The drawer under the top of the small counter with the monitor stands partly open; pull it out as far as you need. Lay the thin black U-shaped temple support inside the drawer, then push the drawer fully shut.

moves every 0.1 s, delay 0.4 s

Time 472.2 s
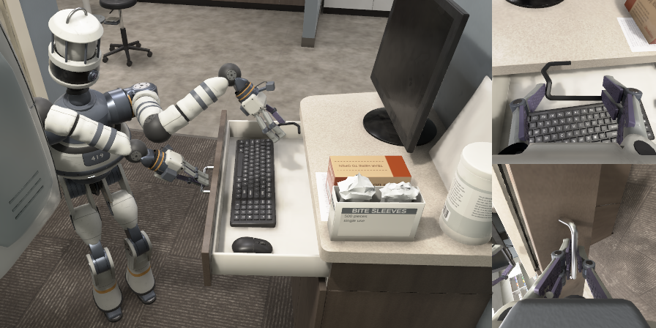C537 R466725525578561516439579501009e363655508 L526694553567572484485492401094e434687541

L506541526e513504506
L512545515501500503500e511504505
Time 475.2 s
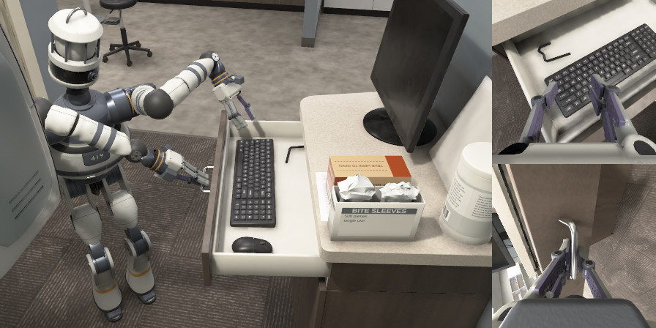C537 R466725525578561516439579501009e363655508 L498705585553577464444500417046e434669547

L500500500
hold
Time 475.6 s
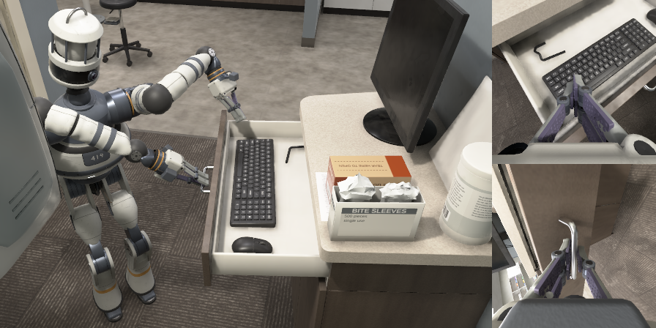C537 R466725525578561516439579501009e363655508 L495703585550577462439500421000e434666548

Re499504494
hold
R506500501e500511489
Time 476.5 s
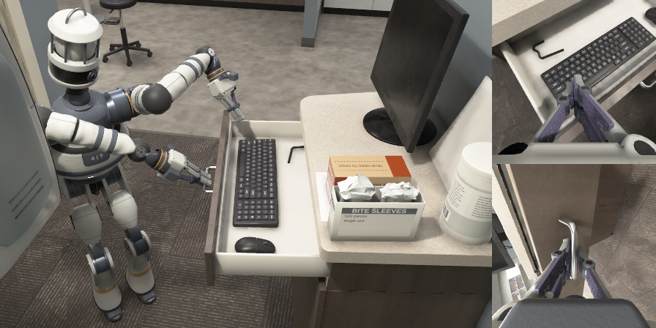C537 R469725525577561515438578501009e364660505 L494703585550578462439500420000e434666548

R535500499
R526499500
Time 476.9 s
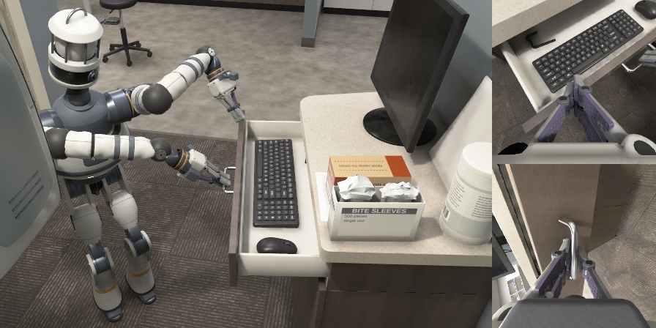C537 R485725524577562515437578501009e373676504 L494703585550578462439500420000e434666548

hold
hold
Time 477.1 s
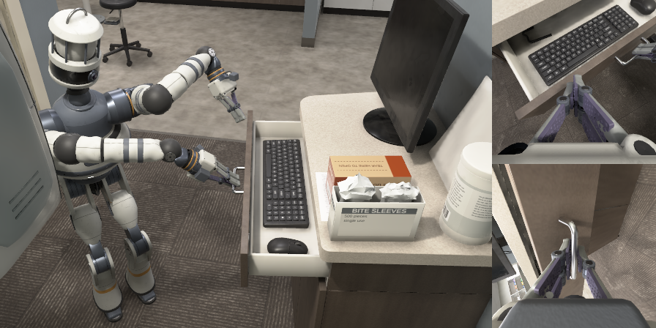C537 R491725524577562516437578501009e379683508 L495703585550578462439500420000e434667548

hold
R494495498 L500507500
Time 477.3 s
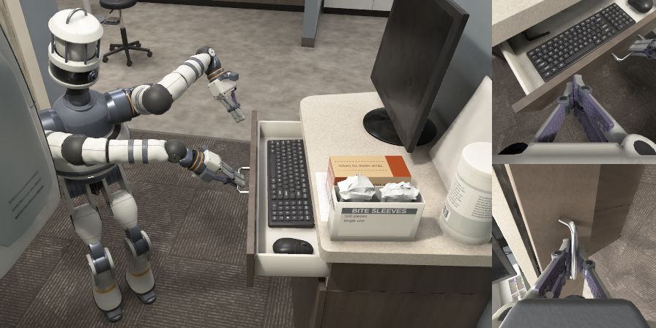C537 R494725524577562516437578501009e382687512 L495703585550578462439500420000e434667548

R485488496500500500537e485484480 L500516500
R472482492e474473470 L500526500
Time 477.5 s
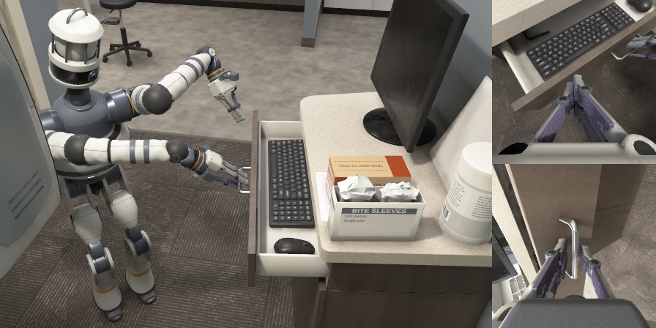C537 R495725524578561516438578501023e383688514 L495703585550578462439500420000e434667548

R462479488500500500500e465467466 L499534500
R456479484e460467467 L501537500
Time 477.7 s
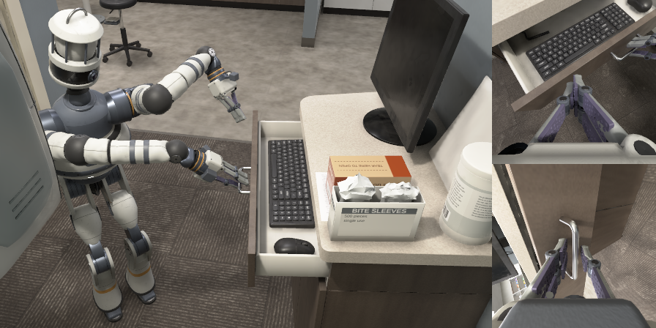C537 R495725524578561516438579501023e383688513 L495703585550578462439500420000e434667548

R455483482e458472471 L503535501
R456485481e459479474 L508526500
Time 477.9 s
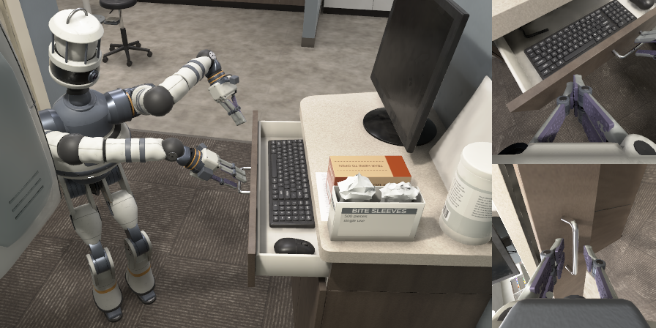C537 R491722523578560516439579501045e380685510 L495707585550578462439500420000e434668548

R456486481e459484476 L513514500
R463487484e465489482 L517504500500500499500
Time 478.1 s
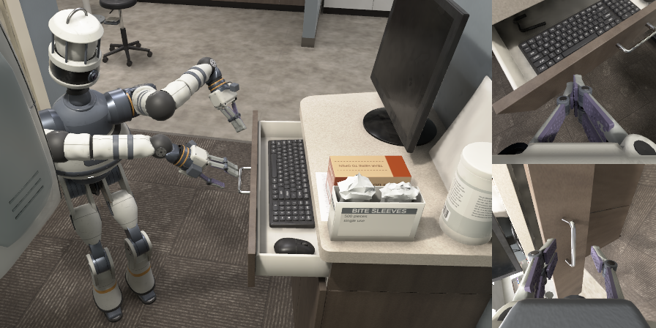C537 R483717520579560515439579502060e373678503 L495715585550578461439500421000e436671547

R473491488e475495487 L519501500
R485495494e485499492 L526500499499500498500
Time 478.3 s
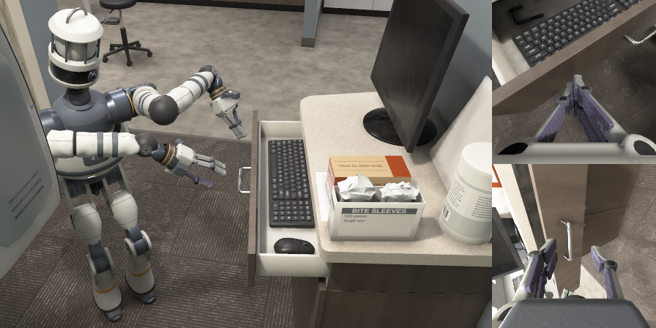C537 R473714517579560515439580502060e365671497 L496722586550578462439500420000e438675546

L534501499498499497500
R500502500 L543501499497499496500
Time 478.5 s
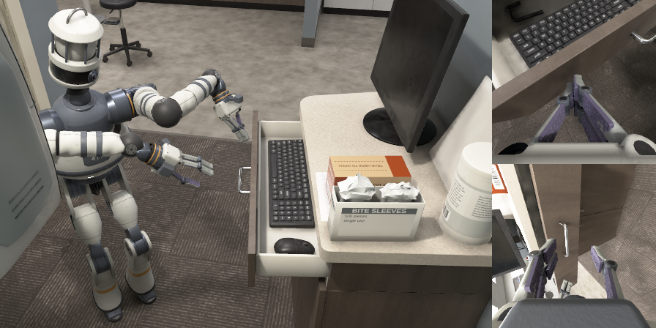C537 R463710512579560515439580502060e352666490 L500724585550578461439500421000e441677547

L548501498497500495500
L552501498496500494500
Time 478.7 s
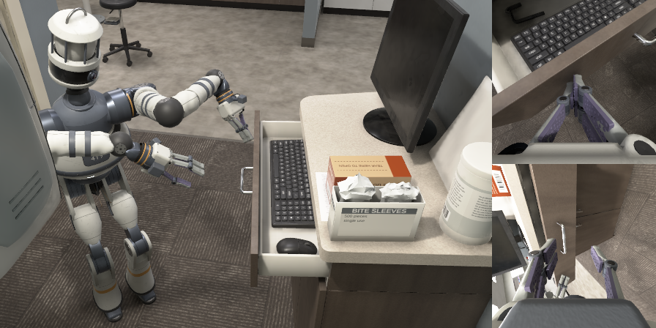C537 R460709511579560515439580502060e350665489 L502724585550577461439500421000e442677547

L553501498496500494500
L548501498497499495500
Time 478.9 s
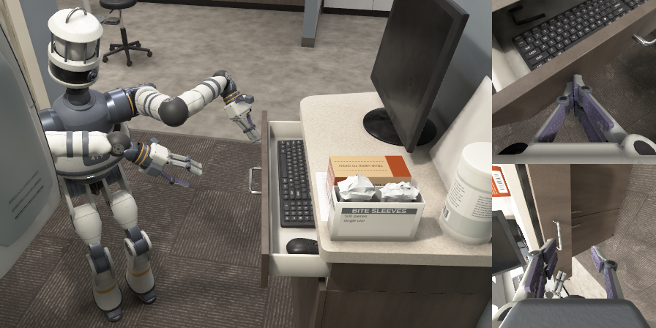C537 R459709510578560516439579502060e348666489 L510724585552576460439500421000e445678549

L541500499497499496500
R500500499 L532500499498499497500
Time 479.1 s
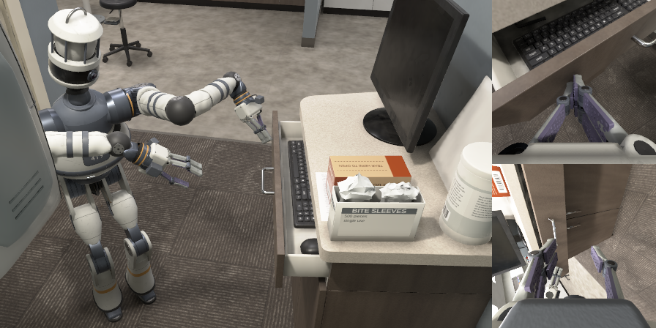C537 R459709510578560516439579502060e348666488 L520724585554573458439500421000e450678552

L524500500499500497500
L517500500
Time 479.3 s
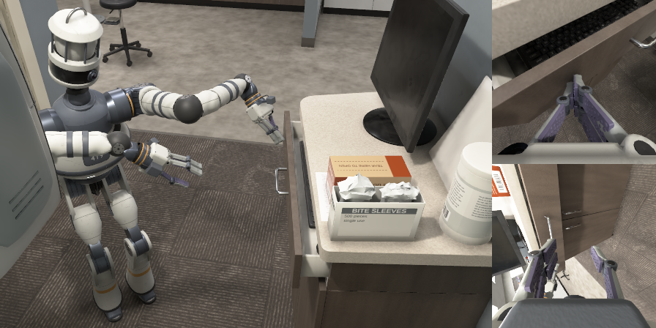C537 R459709510578560516439579502060e348666488 L531725585557569456439500421000e455679556

L513500500
L511500500
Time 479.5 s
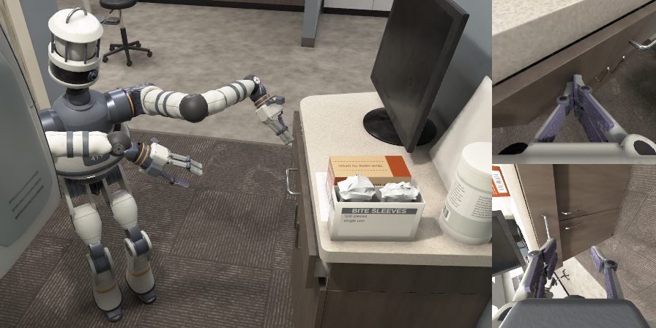C537 R459709510578560516439579502060e348666488 L540725584559567454439499421000e461681561

L509500500
L506500500
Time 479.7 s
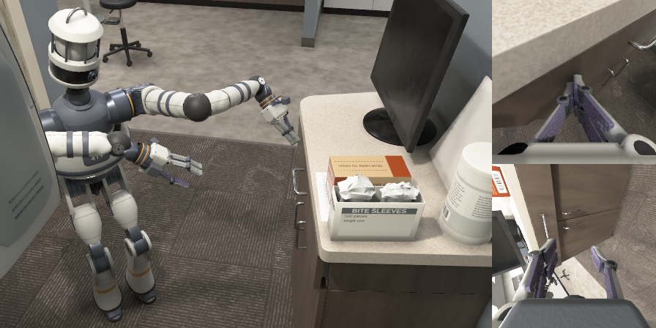C537 R459709510578560516439579502060e348666488 L543725584559566454439500421000e462681562

L504500500
hold
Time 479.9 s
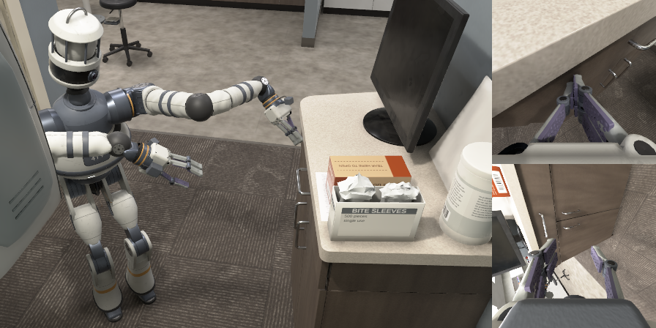C537 R459709510578561516439579502060e348666488 L546725584559566454439500421000e463682563

hold
hold
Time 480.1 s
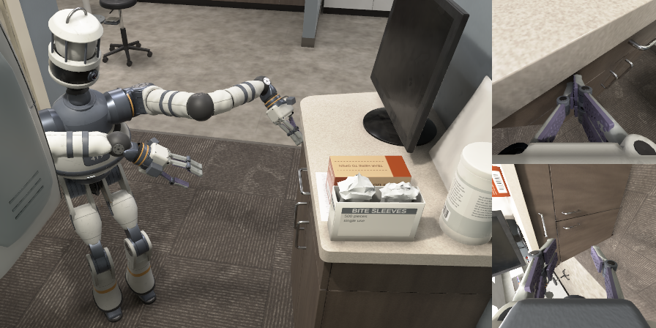C537 R459709510578560516439579502060e348666488 L547725584559566454439500421000e464682564

hold
R502501500
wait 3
L493496502499498499540
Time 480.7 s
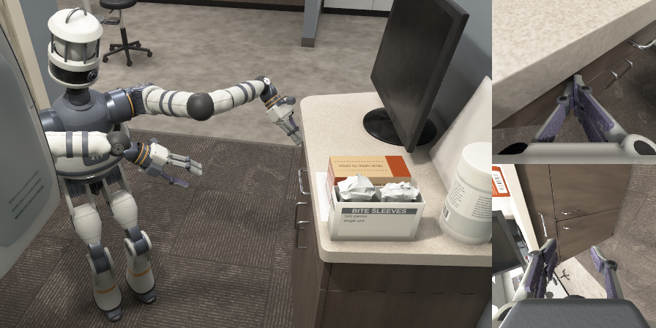C537 R459709510578560516439579502060e348666488 L547725584559566454438500421000e464682565

L482492505499498499540
L468489508500500500540
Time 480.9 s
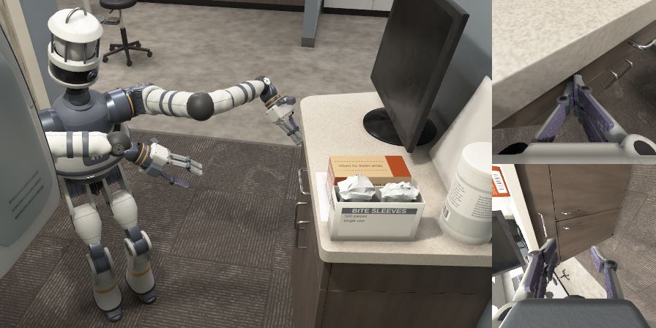C537 R459709510578560516439579502060e349666488 L547725584559566454438500421000e464682565

L461487510500500501540
L458487510500500501540
L460488510500500501540
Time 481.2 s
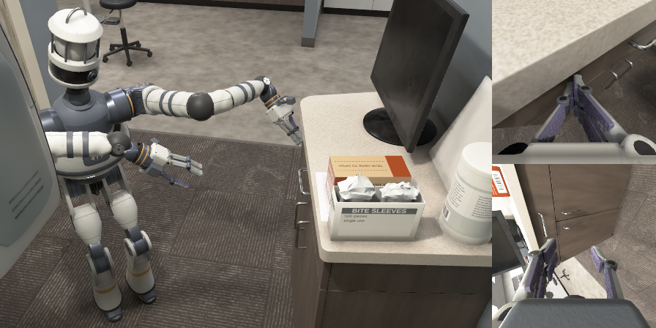C537 R459709510578561516438579502060e349666488 L547724585560566454439500421000e464682564

L466489508500501501524
L476492506500501501500
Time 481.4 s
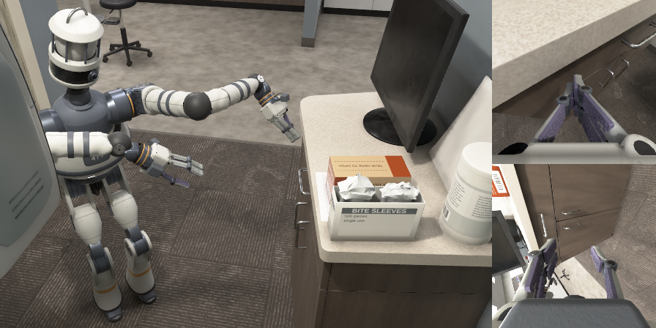C537 R459709510578561516438579502060e349666488 L540722586561565454439500420000e461679562

L487497503
hold
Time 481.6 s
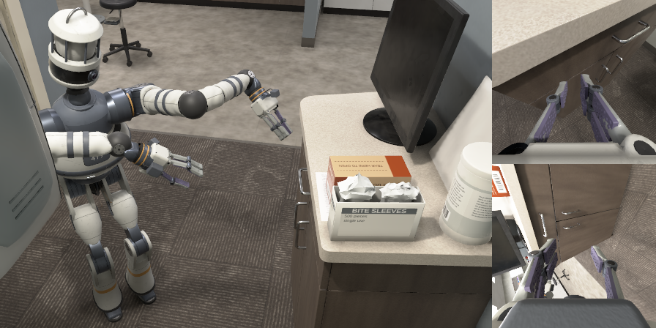C537 R459709510578561516438579502060e349666488 L532719588561565455440500420036e458677560

hold
hold
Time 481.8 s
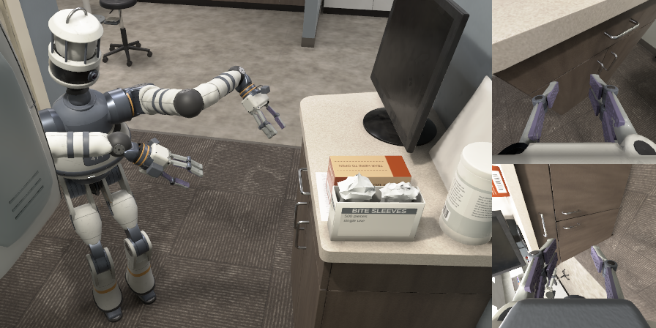C537 R459709510578561516438579502060e349666488 L524717590561565455440500420060e455675558

hold
hold
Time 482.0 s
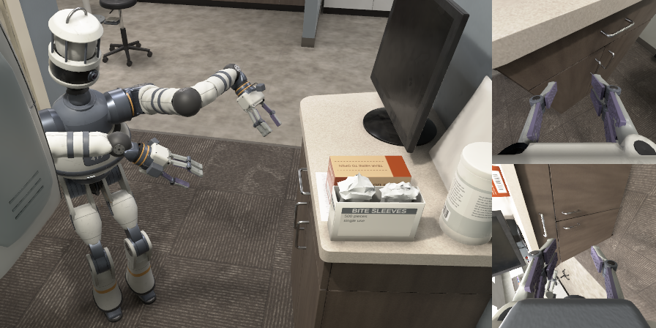C537 R459709510578561516438579502060e349666488 L521716591561565455440500420060e454674558

hold
hold
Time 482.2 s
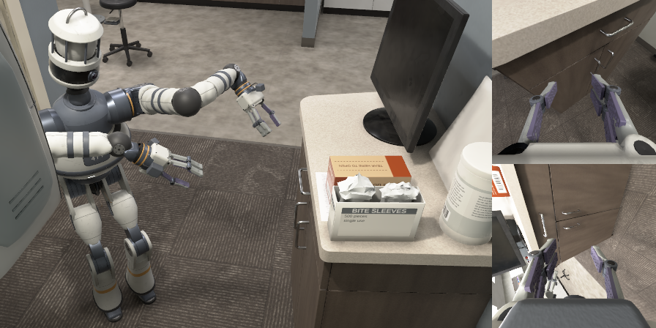C537 R459709510578561516438579502060e349666488 L521716591560565454440500420060e454674558

hold
hold
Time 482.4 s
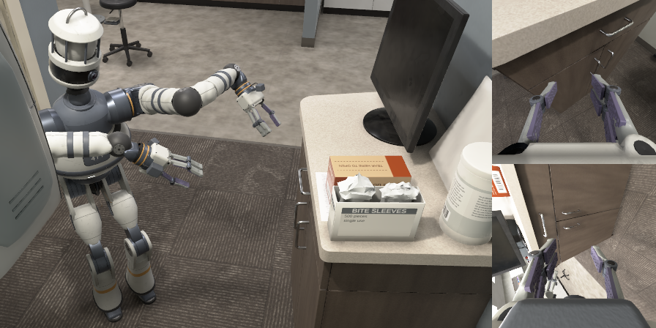C537 R459709510578561516439579502060e349666488 L521716591560566454439500420060e454674558

hold
hold
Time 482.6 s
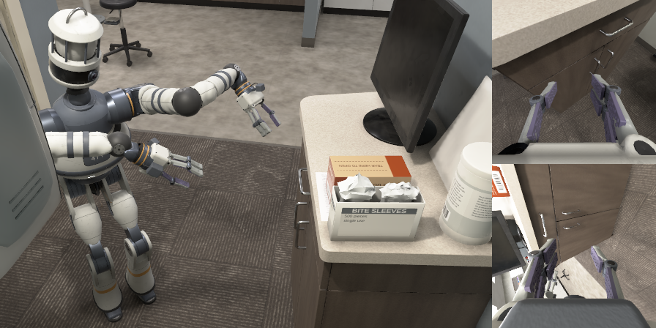C537 R459709510578561516439579502060e349666488 L521716591560566454439500420060e454674558

hold
hold
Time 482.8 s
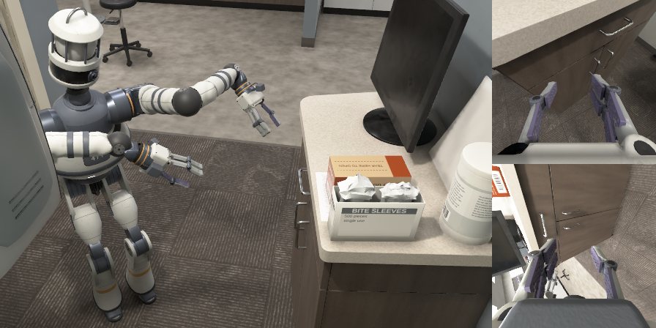C537 R459709510578561516439579502060e349666488 L521716591560566454439500420060e454674558

done
